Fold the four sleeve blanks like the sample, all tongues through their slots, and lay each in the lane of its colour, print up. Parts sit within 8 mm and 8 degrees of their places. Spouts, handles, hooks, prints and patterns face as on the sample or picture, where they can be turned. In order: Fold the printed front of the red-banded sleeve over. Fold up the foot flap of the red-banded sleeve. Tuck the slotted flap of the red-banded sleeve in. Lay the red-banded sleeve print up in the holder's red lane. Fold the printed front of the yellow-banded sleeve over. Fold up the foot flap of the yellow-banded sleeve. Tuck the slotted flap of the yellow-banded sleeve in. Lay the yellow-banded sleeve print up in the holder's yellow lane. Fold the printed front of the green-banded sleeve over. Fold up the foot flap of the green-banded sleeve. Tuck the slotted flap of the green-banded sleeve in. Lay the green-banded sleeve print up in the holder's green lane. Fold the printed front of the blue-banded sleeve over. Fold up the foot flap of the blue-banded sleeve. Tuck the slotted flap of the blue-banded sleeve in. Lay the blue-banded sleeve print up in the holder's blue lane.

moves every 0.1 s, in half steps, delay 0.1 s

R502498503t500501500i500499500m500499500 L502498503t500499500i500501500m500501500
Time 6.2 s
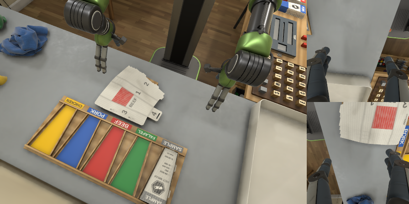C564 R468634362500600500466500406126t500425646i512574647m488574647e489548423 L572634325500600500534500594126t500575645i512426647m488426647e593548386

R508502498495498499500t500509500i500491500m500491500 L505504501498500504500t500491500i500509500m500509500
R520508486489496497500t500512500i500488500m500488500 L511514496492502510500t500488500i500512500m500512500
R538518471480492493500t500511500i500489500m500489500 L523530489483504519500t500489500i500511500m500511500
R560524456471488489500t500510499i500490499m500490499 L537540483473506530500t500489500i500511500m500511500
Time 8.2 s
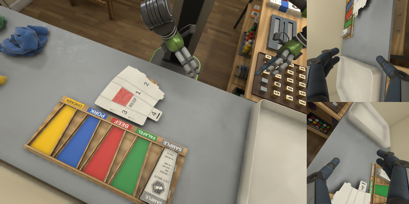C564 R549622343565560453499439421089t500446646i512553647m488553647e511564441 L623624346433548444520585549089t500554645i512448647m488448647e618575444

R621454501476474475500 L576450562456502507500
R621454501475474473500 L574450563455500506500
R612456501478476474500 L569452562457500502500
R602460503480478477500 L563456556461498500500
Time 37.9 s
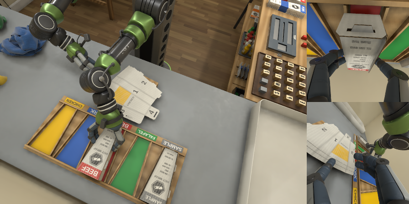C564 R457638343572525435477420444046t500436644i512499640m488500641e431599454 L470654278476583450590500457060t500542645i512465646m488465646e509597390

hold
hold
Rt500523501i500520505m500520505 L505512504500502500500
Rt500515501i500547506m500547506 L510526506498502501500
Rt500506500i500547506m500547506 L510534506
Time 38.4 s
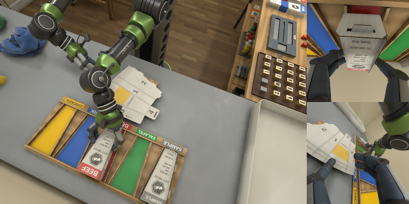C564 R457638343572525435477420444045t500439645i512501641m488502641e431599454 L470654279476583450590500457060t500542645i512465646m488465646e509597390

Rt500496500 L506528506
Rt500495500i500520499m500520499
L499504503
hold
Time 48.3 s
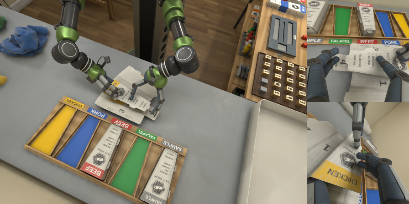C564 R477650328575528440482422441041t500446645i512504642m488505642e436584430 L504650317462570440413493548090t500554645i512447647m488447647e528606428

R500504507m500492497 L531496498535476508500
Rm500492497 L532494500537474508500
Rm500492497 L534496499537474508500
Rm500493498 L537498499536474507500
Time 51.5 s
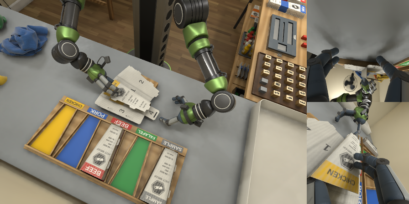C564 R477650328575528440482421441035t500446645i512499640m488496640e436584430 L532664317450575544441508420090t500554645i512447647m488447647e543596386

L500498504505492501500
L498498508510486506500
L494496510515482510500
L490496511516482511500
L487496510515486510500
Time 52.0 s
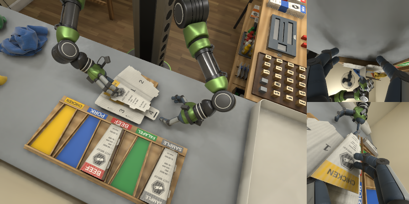C564 R477650328575528440482421441035t500446645i512499640m488496640e436584430 L532664318445571544446510417090t500554645i512447647m488447647e543596386

L489496509512490509500
L493490509511494510500
L497482506509494511500
L494468506511494515500
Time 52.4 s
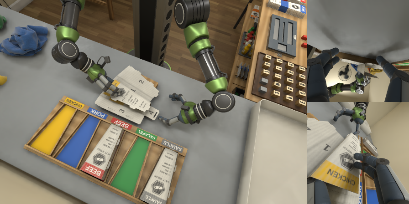C564 R477650328575528440482421441035t500446645i512499640m488496640e436584430 L530663319438564546451514414090t500554645i512447647m488447647e544596386

L489460509512494516500
L478458513510498517500
L467466519507502517500
L463476520505504513500
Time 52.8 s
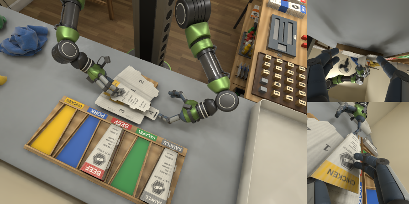C564 R477650328575528440482421441035t500446645i512499640m488496640e436584430 L528657320431555547452515413090t500554645i512447647m488447647e544596386

L466488517
L473494513501502506500
L479498512
L487498510
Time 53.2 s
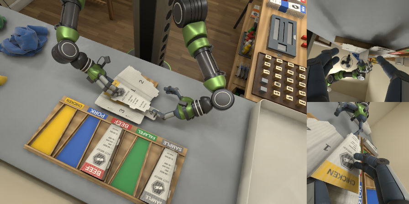C564 R477650328575528440482421441035t500446645i512499640m488496640e436584430 L522655323429550550450514415090t500554645i512447647m488447647e542597388

L496498505
L508498493499498498500
L516498479498494497500
L511502459499492494500
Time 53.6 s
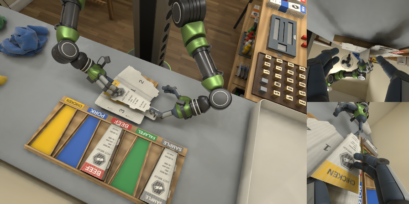C564 R477650328575528440482421441035t500446645i512499640m488496640e436584430 L521654324429549550450514415090t500554645i512447647m488447647e542598389

L498506441498490492500
L479514433499488491500
L469522435499488491500
L464534458504490491500
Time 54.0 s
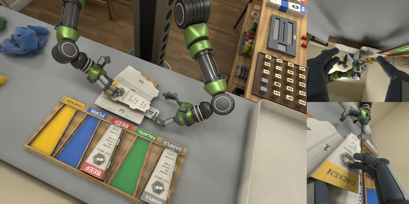C564 R477650328575528440482421441035t500446645i512499640m488496640e436584430 L521656315428552546455515412090t500554645i512447647m488447647e543594382

L468540484504492491500
L473532505508498493500
L477514511508502498500
L480502509507506500500
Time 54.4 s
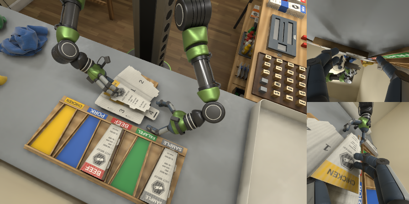C564 R477650328575528440482422441035t500446645i512499640m488496640e436584430 L516662309428554544460520411090t500554645i512447647m488447647e542591377

L484496509507506500500
L491488505505506501500
L497478502505508501500
L497466502504516502500
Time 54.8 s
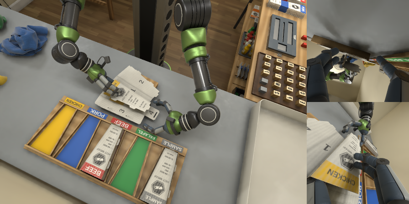C564 R477650328575528440482422441035t500446645i512499640m488496640e436584430 L513662311430552549457524413090t500554645i512447647m488447647e541590374

L492460510502524499500
L474462520491528493500
L458472531481528488500
L445484541470520485500
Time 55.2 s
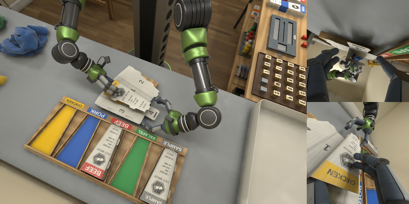C564 R477650328575528440482422441035t500446645i512499640m488496640e436584430 L512657312436552557447524419090t500554645i512447647m488447647e540589372

L445492544462510483500
L446496543458498483500
L451498538458490483500
L453498535460486484500
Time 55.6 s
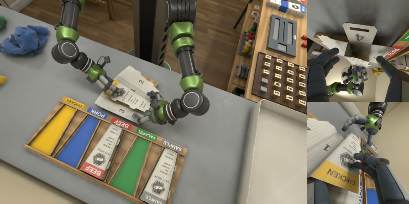C564 R477650328575528440482422441035t500446645i512499640m488496640e436584430 L503655318447569549443514419090t500554645i512447647m488447647e533599389

L460498530466486485500
L473498521476490491500
hold
hold
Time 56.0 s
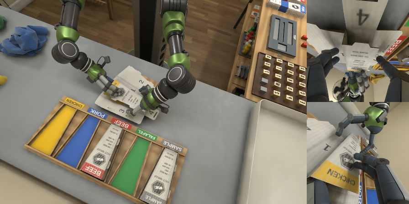C564 R477650328575528440482421441035t500446645i512499640m488496640e436584430 L496656322451582530450501414090t500554645i512447647m488447647e529605408

hold
hold
L499498503t500494501i500504500m500504500
L498496504t500487501i500511500m500512500
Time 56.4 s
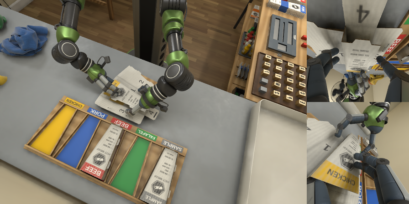C564 R477650328575528440482422441035t500446645i512499640m488496640e436584430 L495656322451583528450500413090t500554645i512447647m488447647e529605409

L497494502t500487500i500511500
Lt500489500i500511500m500512500
L497494499t500495500m500506500
Lt500497500i500502500m500502500
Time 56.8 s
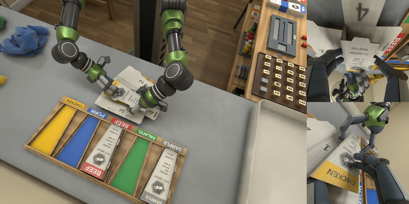C564 R477650328575528440482421441035t500446645i512499640m488497640e436584430 L495655322451583528450500413065t500542646i512459647m488459647e529605409

Lt500490498i500505499m500506499
Lt500483497i500511499m500512499
R499500505 L499496503t500482496i500512498m500513498
R499496505m500504500 Lt500480496i500517497m500519497
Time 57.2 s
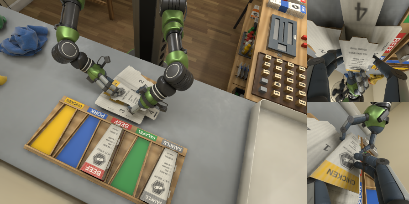C564 R477649328575528440482421441036t500445645i512499640m488498641e436584430 L495655322451583528450500413060t500537645i512461647m488460647e529605408

Rm500504499 L498496501t500481496i500518497m500521497
Rm500504499 Lt500484497
Rm500499497 Lt500489498i500512498m500516498
Rm500495497 Lt500493499i500508499m500514498
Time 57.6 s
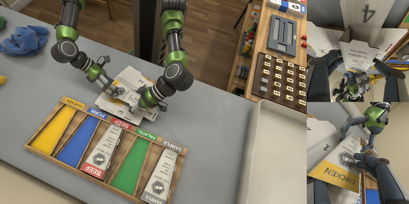C564 R477649328575528440482421441041t500443645i512499640m488503641e436585431 L495655322452583529450500414051t500532644i512465646m488461647e529605408

Rm500492497 Lt500495500i500506499m500512498
Lt500497500i500504499m500508499
R501504506 Lt500498500i500502500m500503500
R501506506m500497501 Lt500499499i500499500m500499500
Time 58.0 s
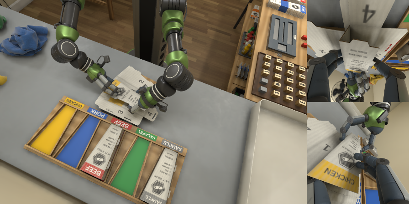C564 R477649328575528440482421441040t500443645i512499640m488501640e436585431 L495655322451583528450500414054t500534644i512464646m488460647e529605408

R501508506m500495500 Lt500501499i500498500m500498500
R501510506m500494500 Lt500502500i500497500m500497500
Rm500494499 Lt500503500i500497500m500497500
Rm500494498 Lt500515501i500488500m500489500
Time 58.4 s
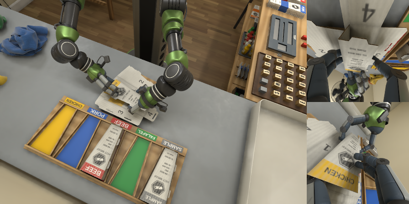C564 R477649328575528440482421441038t500444645i512499640m488499642e436584430 L495655322451583528450500413060t500536644i512461646m488457647e529605408

Rm500495496 Lt500522501i500484500m500484500
Rm500503498 Lt500520500i500487500m500488500
Rm500506500 Lt500508500i500494500m500497500
Rm500506500 Lm500503500
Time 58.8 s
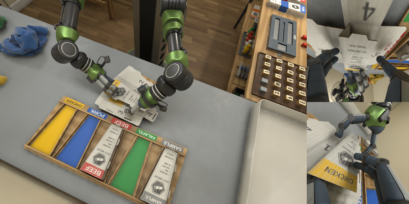C564 R477649328575528441482422440036t500445645i512499640m488497639e436584430 L495655322451583528450500413094t500556645i512447647m488443647e529605408

Rm500507501 Lt500497501
Rm500505501
Rm500502502
Rm500496501
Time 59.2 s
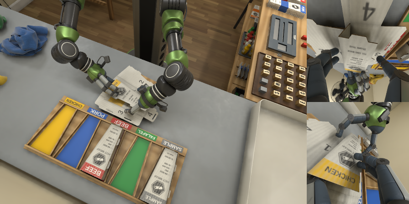C564 R477649328575528441482422440040t500445645i512499640m488504640e436584430 L495655322451583528450500413091t500554646i512447647m488446647e529605408

Rm500494500
Rm500494500
Rm500493499
Rm500492497
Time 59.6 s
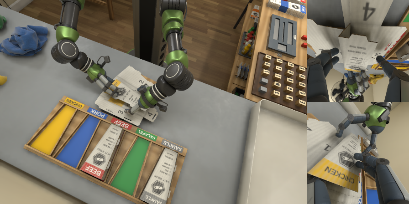C564 R477649328575528441482422440038t500445645i512499640m488500642e436584430 L495655322451583528450500413090t500554646i512447647m488446647e529605408

Rm500493496
Rm500497496
Rm500503498
hold
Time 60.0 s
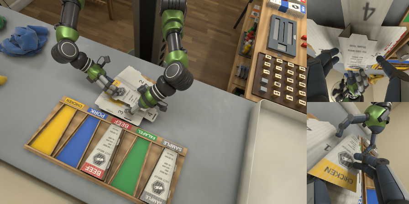C564 R477649328575528441482422440035t500445645i512499640m488494638e436584430 L495655322451583528450500413090t500554646i512447647m488446647e529605408

hold
hold
hold
R500504504
R500500504
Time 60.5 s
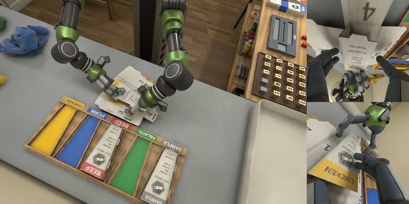C564 R477649328575528441482422440037t500445645i512499640m488498638e436584430 L495655322451583528450500413090t500554646i512447647m488446647e529605408

R500496504
R499494503498502501500
R497496502m500501502
R496498500500504500500m500499502
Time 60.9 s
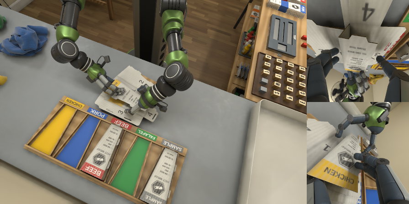C564 R477649328575528440482422441039t500442645i512499640m488498638e436585431 L495655322451583528450500413090t500554646i512447647m488446647e529605408

R495500499
R495502499m500498501
R496506500m500499501
Rm500500501
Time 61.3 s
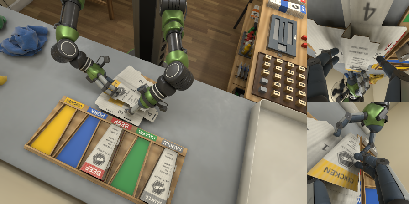C564 R476649328574528439481422441039t500442645i512499640m488498641e436585431 L495655322451583528450500413090t500554646i512447647m488446647e529605409

R498508504m500501500
Rm500502499
Rm500503499
Rm500504499
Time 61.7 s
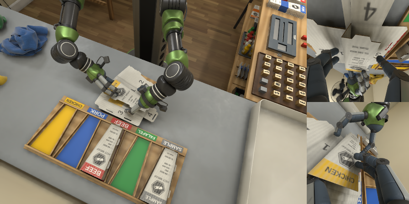C564 R476649328574528439481422440038t500444645i512499640m488499641e436584430 L495655322451583528450500413090t500554646i512447647m488446647e529605408

Rm500502498
hold
Rm500497499
R500504504m500495500 L499498503502500499500
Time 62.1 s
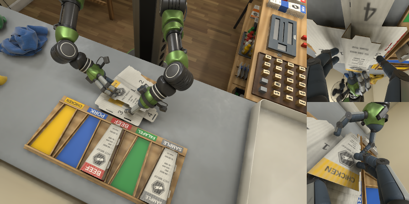C564 R476649328574528439481422440039t500445645i512499640m488502639e436584429 L495655322451583528450500413090t500554646i512447647m488446647e529605408

Rm500494500 L498498508512504493500
Rm500494500 L496498509524508486500
Rm500494500 L495496512535510480500
Rm500496500 L495498512536510479500
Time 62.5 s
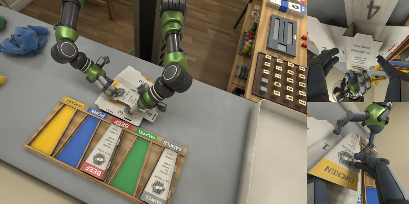C564 R476649328574528439481422440036t500445645i512499640m488497640e436584430 L494655323456582536448509415090t500554646i512447647m488446647e529604406

Rm500500501 L498502513526508485500
Rm500504501 L499510510
Rm500506500 L501512509
Rm500506500 L501512506
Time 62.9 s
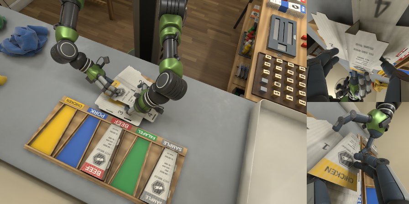C564 R476649328574528439481422440036t500445645i512499640m488497641e436584430 L494656325464579549446526420090t500554646i512447647m488446647e527602398

Rm500506499
hold
R499500503m500502499 Lt500500499
R499496503m500498500
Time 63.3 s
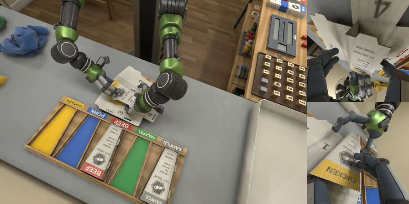C564 R476649328574528439481422441039t500445645i512499640m488503640e436584430 L494656325464579549446524420090t500554646i512447647m488446647e527602398

R498494501m500494500
R497496499 Lt500501500
R497498499498500501500m500494500
R496500500m500494500
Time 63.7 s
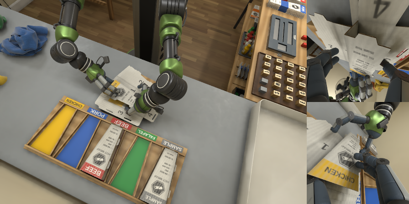C564 R476649327574528439481422441040t500442645i512499640m488499640e436584430 L494656325463579549445524420090t500554645i512447647m488446647e527602399

R496504500 L500506504t500501501
R496508500m500497499
Rm500501499 Lt500501501
R498508501m500506500 L500506504
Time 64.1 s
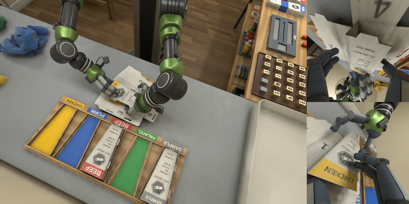C564 R476649327574528439481422441037t500443645i512499640m488495641e436583429 L494656325463579548446524420090t500554645i512447647m488446647e527602399

Rm500506500 L499500503
Rm500506499 L498494504502500499500
R501506502m500505499 L489490504491500505500
R503504505m500503500 L480488505478500513500
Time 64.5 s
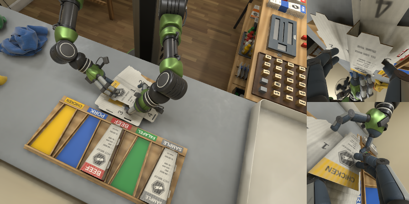C564 R476649327574528439481422440038t500444645i512499640m488501640e436583428 L494656326464579549446524420091t500555646i512447647m488446647e527602399

R504504511m500500501 L474492506467500519500t500499500
R505504516m500495501 L474496511465500520500
R506502515 L482498508474498515500
Rm500494500
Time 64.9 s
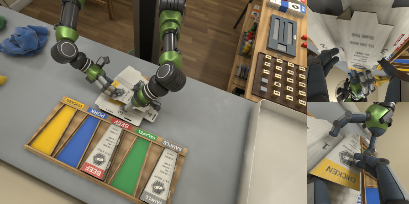C564 R476650328574528439481422441038t500445645i512499640m488502641e436584430 L490655326456583534444504417091t500555646i512447647m488446647e528604407

R503504510m500494499
Rm500494499
Rm500495498
Rm500498497
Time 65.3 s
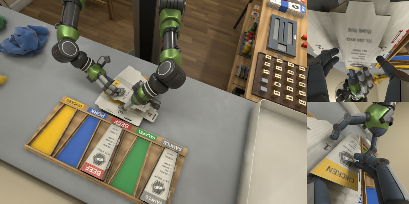C564 R477650328574528439481421441035t500445645i512499640m488496641e436585432 L489655326453583531445500417090t500554646i512447647m488446647e528605410

Rm500503499
Rm500506500
Rm500506500
Rm500507501
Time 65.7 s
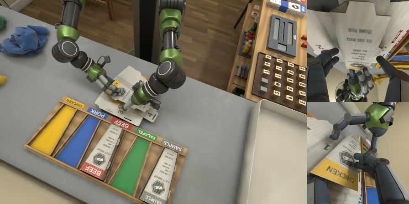C564 R477650328574528439481421441036t500446645i512499640m488499639e436586432 L489655326453583531445500417090t500554646i512447647m488446647e528605410

Rm500506501
Rm500503503
Rm500497501
Rm500494500
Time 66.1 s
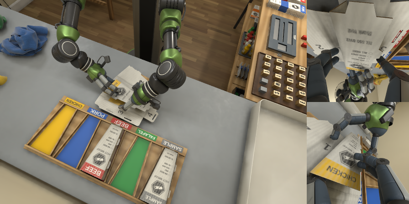C564 R477650328574528439481421441039t500446645i512499640m488505641e436586432 L489655326453583531445500417090t500554646i512447647m488446647e528605410

R500504504m500494500
R498504501m500493499
R496502498500502500500m500492498
R494502494m500493496
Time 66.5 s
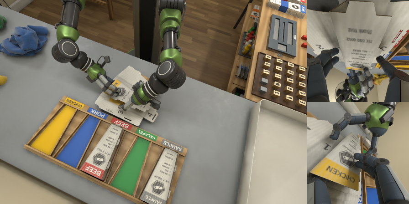C564 R477650328574528439481422441036t500446645i512499640m488499642e436585431 L489655326453583531445500417090t500554646i512447647m488446647e528605410

R493502492m500496496
R494504494m500502498
Rm500506500
R499504503m500507501
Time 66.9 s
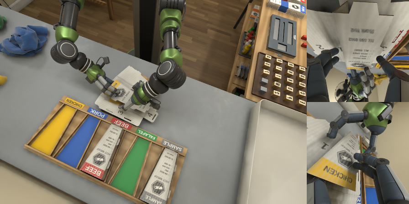C564 R476649327574528439480422441035t500445645i512499640m488495638e436583429 L489655326453583531445500417090t500554646i512447647m488446647e528605410

R501504506m500508502
Rm500508504
hold
Rm500499502
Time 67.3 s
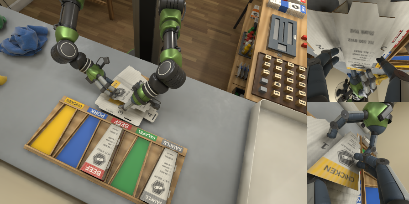C564 R476650327574528438480422441039t500445645i512499640m488504641e436584429 L489655326453583531445500417090t500554646i512447647m488446647e528605410

Rm500496500
Rm500493498
Rm500490496
Rm500489495
